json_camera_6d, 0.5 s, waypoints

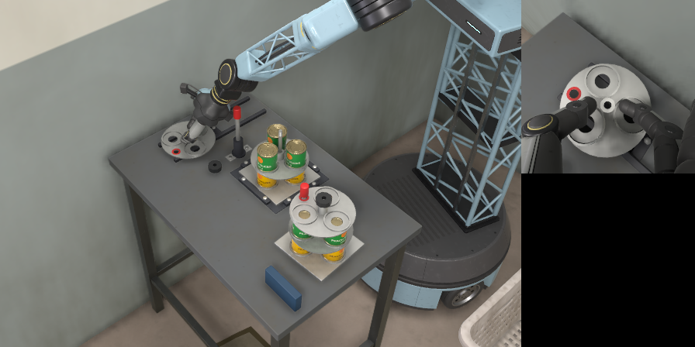R -205 -125 1885, -54 47 70, 22 -73 65, 32, tips 0 -29 176, 30 122 160, 0 26 178, -30 125 156. Base. Camera 1324, 0 -69 -72
{"arm": {"position": [-0.205, -0.125, 1.885], "rotation": [-0.815, -0.504, -0.286, 0.222, -0.727, 0.650], "gripper": 0.032, "thumb": [0.000, -0.029, 0.176], "index": [0.030, 0.122, 0.160], "middle": [0.000, 0.026, 0.178], "ring": [-0.030, 0.125, 0.156]}, "base": [0.000, 0.000, 0.000]}

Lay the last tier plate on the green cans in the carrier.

{"arm": {"position": [-0.206, -0.122, 1.887], "rotation": [-0.815, -0.504, -0.286, 0.221, -0.727, 0.650], "gripper": 0.024, "thumb": [0.000, -0.024, 0.176], "index": [0.030, 0.125, 0.157], "middle": [0.000, 0.022, 0.178], "ring": [-0.030, 0.124, 0.157]}, "base": [0.000, 0.000, 0.000]}
